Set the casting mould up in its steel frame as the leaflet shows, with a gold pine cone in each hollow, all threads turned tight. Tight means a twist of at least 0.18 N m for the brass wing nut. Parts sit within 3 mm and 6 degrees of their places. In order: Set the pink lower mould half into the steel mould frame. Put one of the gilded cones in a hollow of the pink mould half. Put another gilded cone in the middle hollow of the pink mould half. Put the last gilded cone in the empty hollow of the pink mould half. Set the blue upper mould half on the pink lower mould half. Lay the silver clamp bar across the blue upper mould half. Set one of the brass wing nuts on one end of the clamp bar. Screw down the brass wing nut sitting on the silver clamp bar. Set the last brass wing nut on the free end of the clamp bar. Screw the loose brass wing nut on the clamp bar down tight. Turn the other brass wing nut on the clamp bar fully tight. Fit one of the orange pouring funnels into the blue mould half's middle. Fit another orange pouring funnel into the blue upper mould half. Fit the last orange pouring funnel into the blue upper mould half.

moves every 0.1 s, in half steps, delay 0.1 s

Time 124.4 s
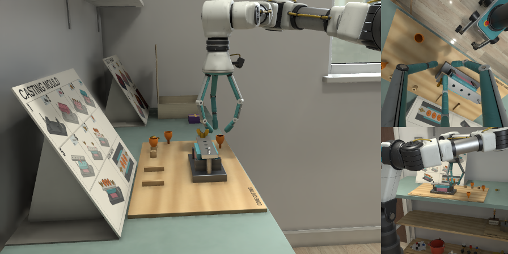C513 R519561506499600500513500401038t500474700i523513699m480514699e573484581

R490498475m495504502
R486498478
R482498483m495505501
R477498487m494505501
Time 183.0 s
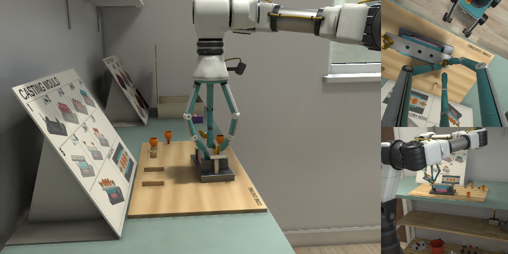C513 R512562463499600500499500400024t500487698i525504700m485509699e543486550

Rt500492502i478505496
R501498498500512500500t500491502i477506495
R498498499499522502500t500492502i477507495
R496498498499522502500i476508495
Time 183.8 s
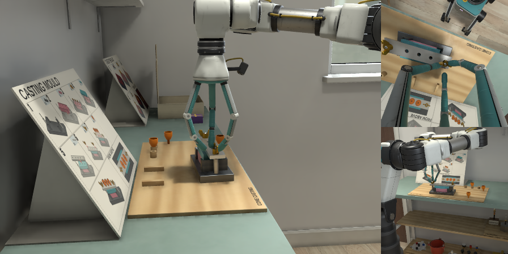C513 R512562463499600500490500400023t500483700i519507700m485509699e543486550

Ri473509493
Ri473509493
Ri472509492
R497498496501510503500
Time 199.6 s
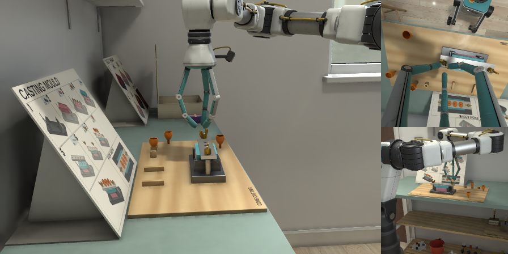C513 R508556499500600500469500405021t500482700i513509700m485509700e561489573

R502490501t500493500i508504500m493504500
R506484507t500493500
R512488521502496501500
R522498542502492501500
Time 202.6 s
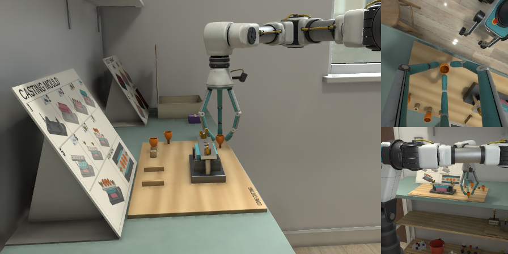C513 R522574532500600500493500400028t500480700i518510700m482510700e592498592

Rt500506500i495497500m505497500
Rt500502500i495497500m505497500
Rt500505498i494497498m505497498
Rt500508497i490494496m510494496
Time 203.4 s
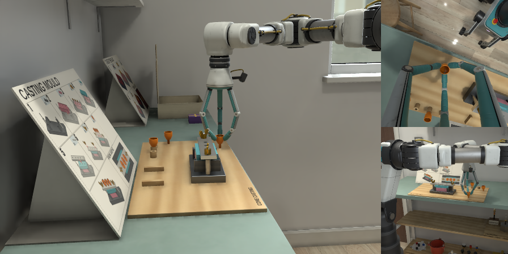C513 R522574532500600500493500400021t500484700i515509700m485509700e592498592

R502446496e505476503
R501420498e504472502
R501394498e499462497
R500378496
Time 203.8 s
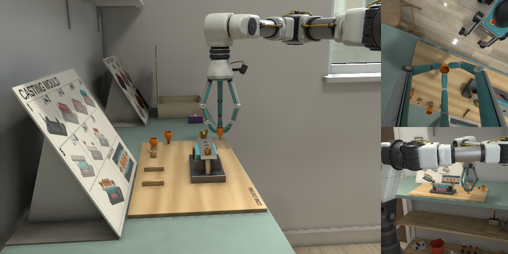C513 R522564532500600500493500400021t500484700i515509700m485509700e592495592

R499376484
R497390470
R490424442
R484458417
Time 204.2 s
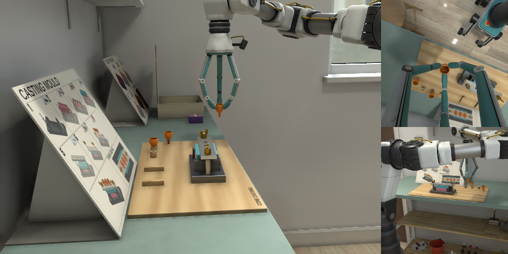C513 R522548530499600500493500400021t500484700i515508700m485509700e590490591

R478490392e419480457
R474512377
R474524368498500499500
R473530366
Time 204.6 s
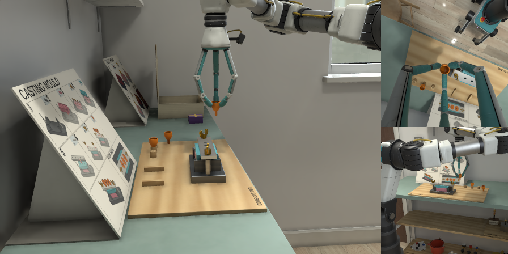C513 R518546515500600501493501400021t500484700i515508700m485509700e578486584

R474532364
R475534366e410502424
R476530378
R480526393
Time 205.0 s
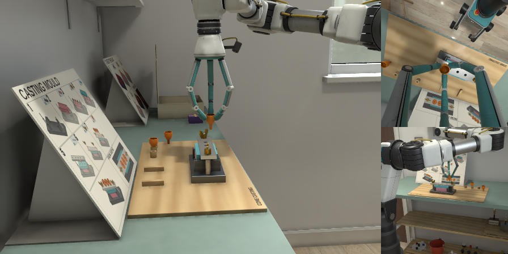C513 R513552492501600500493500400021t500484700i515509700m485509700e559486570

R487522421
R492518447
R496512471
hold
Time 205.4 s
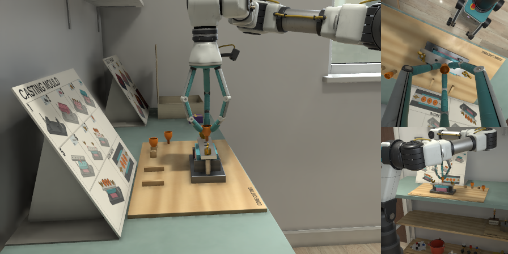C513 R511556481500600500493500400021t500484700i515508700m485509700e552487563

hold
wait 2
R503498499
R502500501499498502500
R501502503496498503500
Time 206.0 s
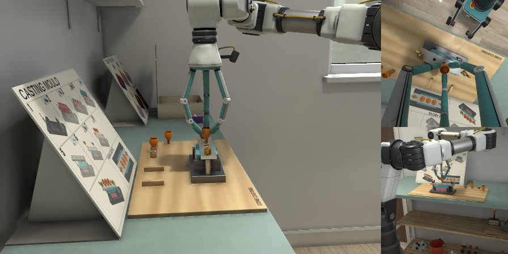C513 R510556481500600500493500400021t500484700i515508700m485509700e552487563

R500506504
R501508503
R502510501499500502500
R503510499
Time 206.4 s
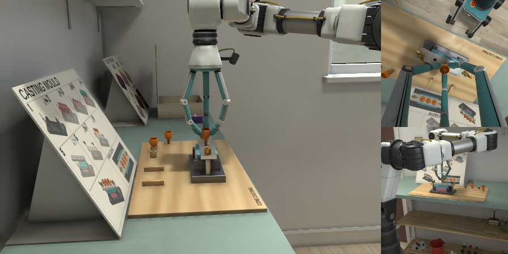C513 R510557482499600498494498400021t500484700i515508700m485509700e553489564

R503510499
R503512499
R502512496
R502512496
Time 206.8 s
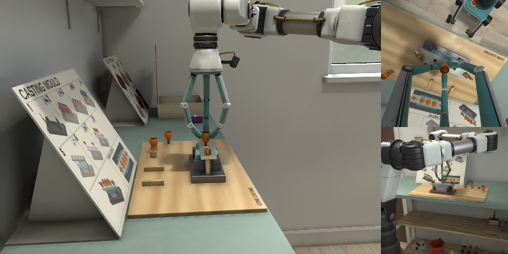C513 R510560482499600498494498400021t500484700i515508700m485509700e553490565

R502510496i491496496
R503510499
hold
hold
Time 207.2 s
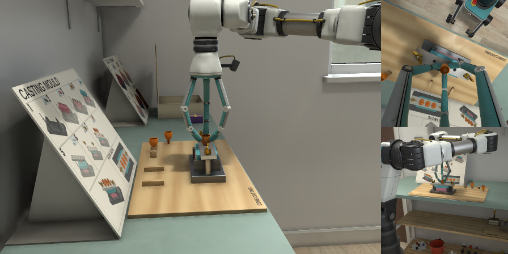C513 R510561482499600498494498400021t500484700i514509699m485509700e553490564

hold
Rt500505499i493496498m507495497
Rt500501499i498499499m502498499
Rt500499500i501500500m499500500
Rt500499500i501501500m499501500
Rt500498500i502501500m499501500
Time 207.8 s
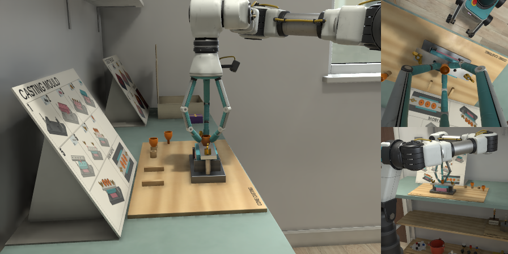C513 R510562482499600498494498400024t500483700i516510699m483510700e553491565

Rt500497500i502501500m498501500
R502498496t500497500i503501500m498501500
Rt500497500i501500500
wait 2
Rm501500500
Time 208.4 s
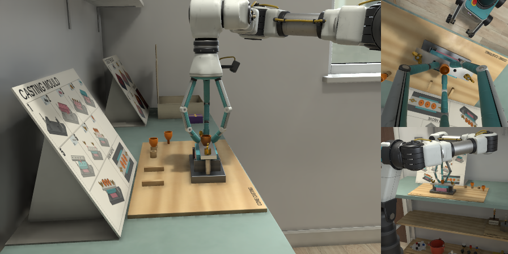C513 R510562482499600498494498400030t500478700i519511699m482511700e553491565

Ri501500500
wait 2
R501486498
R500474500
R494456508
R484450519
R465462541
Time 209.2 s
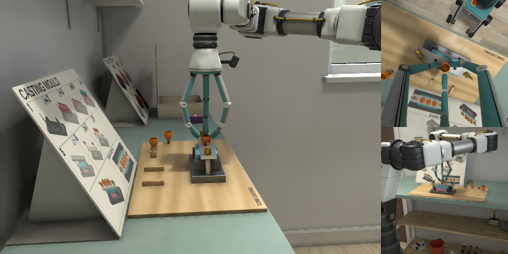C513 R509557483498600498494498400030t500478700i519511699m482511700e554489565

R446482563503500499500t500497500i502501500m498501500
R428504583t500496500i503502500m496502500e517504519
R417518596
R412526602503500499500
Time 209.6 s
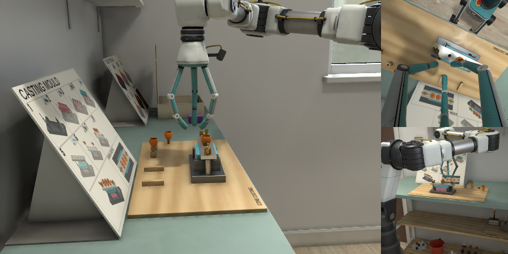C513 R501555492499600498494498400036t500475700i521512699m479513700e555489567

R410528606
R408528605
R408528605
R415526599502500501500
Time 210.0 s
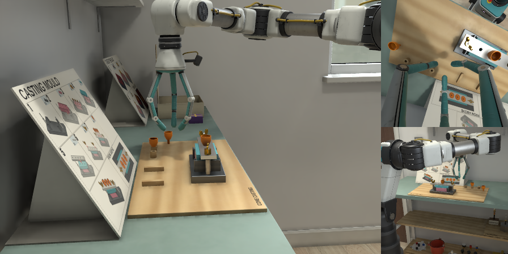C513 R487560509500600499494499400038t500475700i522513699m478513700e557491569

R425524588e489510490
R443518568
R460512547504500502500
hold
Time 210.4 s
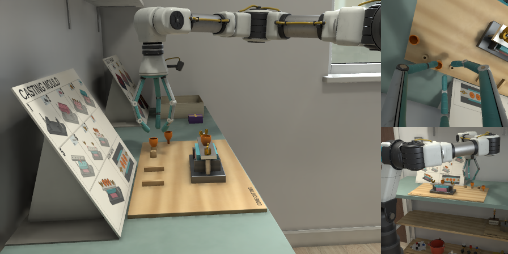C513 R475564522501600499494499400038t500475700i522513699m478513700e556493568

R490500511
hold
hold
hold
hold
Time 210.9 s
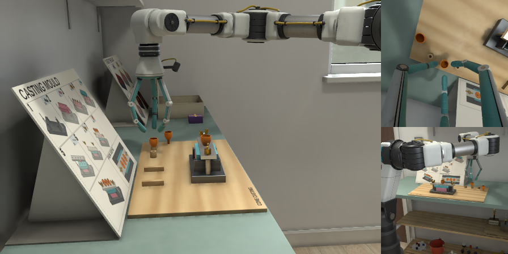C513 R473565525500600500494500400038t500475700i522513699m478513700e555493567

R503506499
R503518499
R503532499
R504540497
R502538496
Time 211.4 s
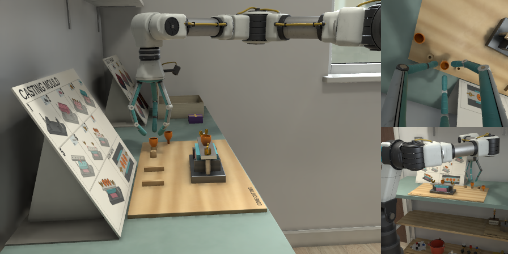C513 R473568525500600500494500400038t500475700i522513699m478513700e555494567

R504530497
R503518499500500500500
hold
hold
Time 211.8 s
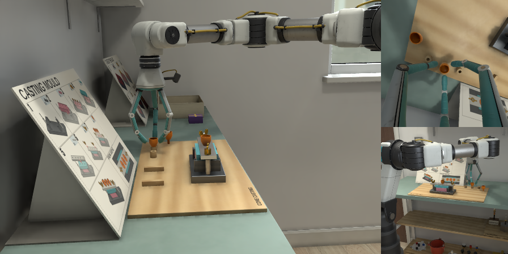C513 R473573525500600500494500400038t500475700i522513699m478513700e555497567

Rt500503500i498498500m503498500
Rt500505500i496497500m505497500
Rt500505500m505497500
Rt500505500i496498500m505497500
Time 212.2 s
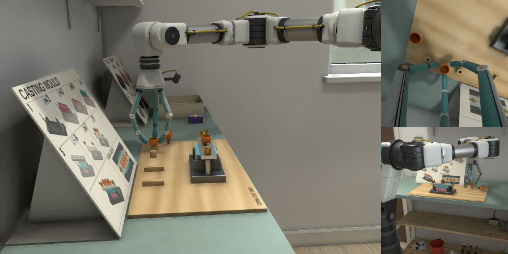C513 R473573525500600500494500400029t500479700i518510699m482511700e555497567

Rt500505500i496498500m505497500
Rt500505500i496498500m505497500
Rt500501500i499500500m501499500
Rt500504498i495497498m506496497
Rt500508497i491495496m510494495
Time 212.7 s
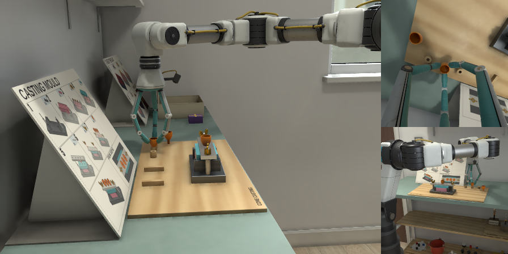C513 R473573525500600500494500400023t500482700i516509700m485509700e555497567

Ri491495497m510494496
Rt500507498
hold
hold
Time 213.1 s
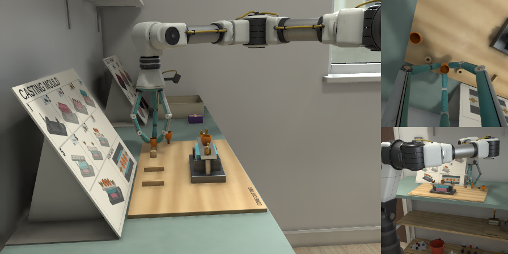C513 R473573525500600500494500400021t500483699i515509699m486509699e555497567

R502486496m509494497
R502470496
R506444492
R517426484
R539424463e511468510
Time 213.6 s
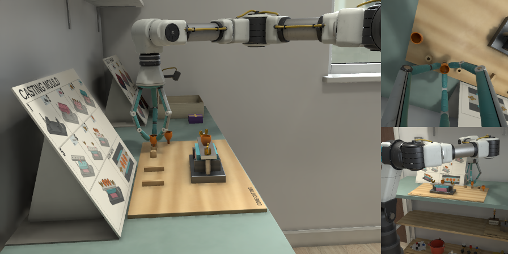C513 R473570525500600500494500400021t500483699i515509699m486509699e555496567

R561434440e513468510
R582448419
R595460406
R605466399
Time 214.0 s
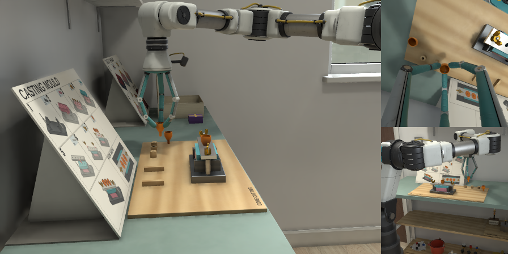C513 R482559516499600500494500400021t500483699i515509699m486509699e558490569

R608470398
R605470399e499484497
R602472402e496478494
R588482416
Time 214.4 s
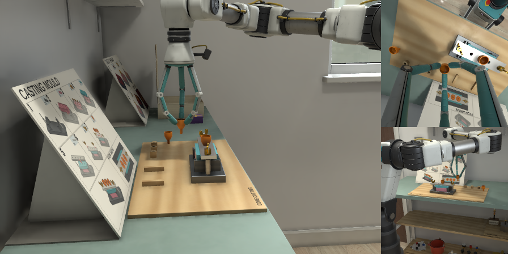C513 R498554500499600501494501400021t500483699i515509699m486509699e558488569

R572496432
R548510454
R528520473
R513520486
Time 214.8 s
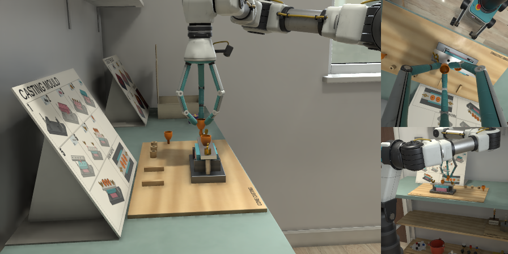C513 R508553491499600501494501400021t500483699i515509699m486509699e557486568

R507512494498500499500
hold
hold
hold
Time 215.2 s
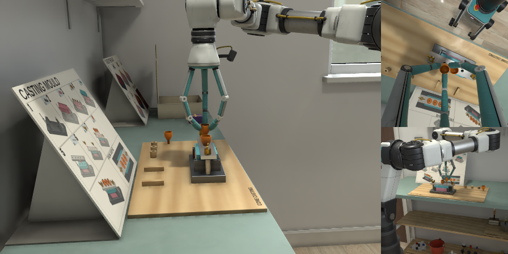C513 R510556489500600500494500400021t500483699i515509699m486509699e557488568

R501500498500506500500
R498502499500510500500
R498504499500514500500
R498504499500514500500
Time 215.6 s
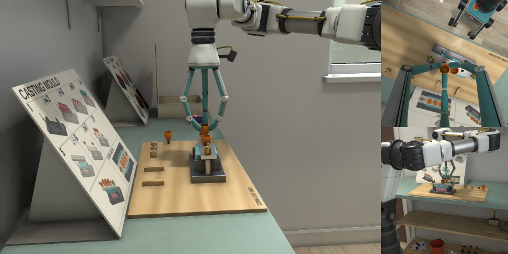C513 R510556489500600500492500400021t500483699i515509699m486509699e557488568

hold
R501500498502506501500
Rm508493497
hold
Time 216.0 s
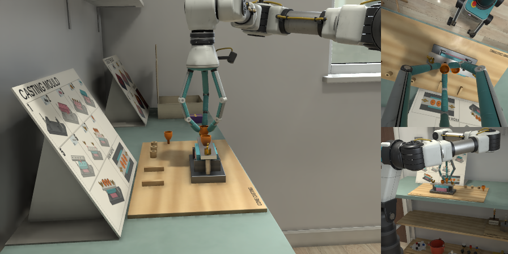C513 R509557490500600500485500401021t500483699i515509699m486509699e556488568

hold
R503498499
R503502499
R503506499
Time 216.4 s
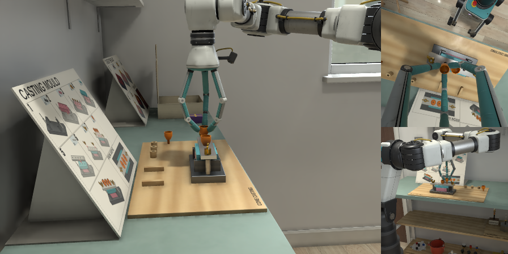C513 R509557490500600500485500401021t500483699i515509699m485508699e556488568

R504510497
R502510496
R501498498
R501496498m509495497
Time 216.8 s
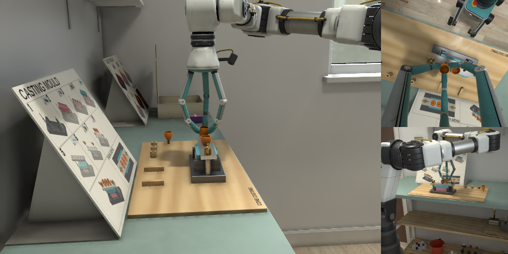C513 R509558490500600500485500401021t500483699i515509699m485508699e556489568

hold
hold
hold
hold
R504494497
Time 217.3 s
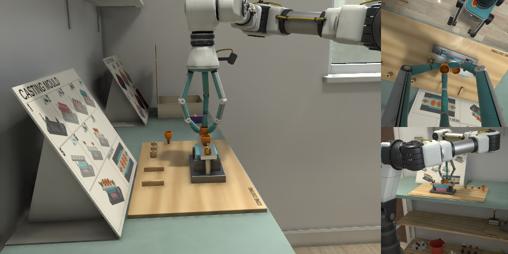C513 R509558490500600500485500401021t500483699i515509699m486509699e556489568

R504490497
hold
R501492498
hold
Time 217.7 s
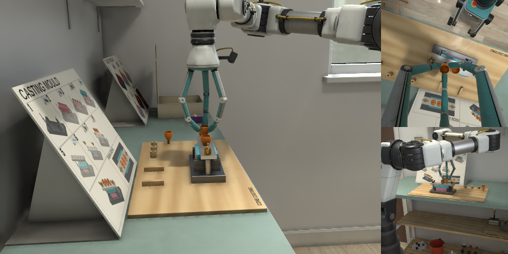C513 R509557490500600500485500401021t500483699i515509699m486509699e556488568

hold
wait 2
R504500497498502499500
R504504497
R504508497
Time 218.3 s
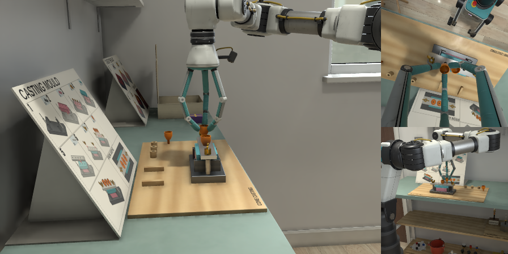C513 R509557490500600500485500401021t500483699i515509699m486509699e556488568

R504510497
R504512497
R502512496
R501514498
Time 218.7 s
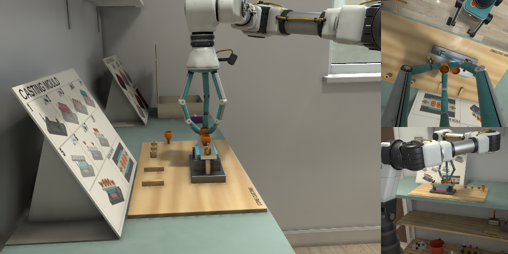C513 R510559490500600499484499401021t500483699i515509699m486509699e557490568

R501514498
R501514498
R503512499
R504510497
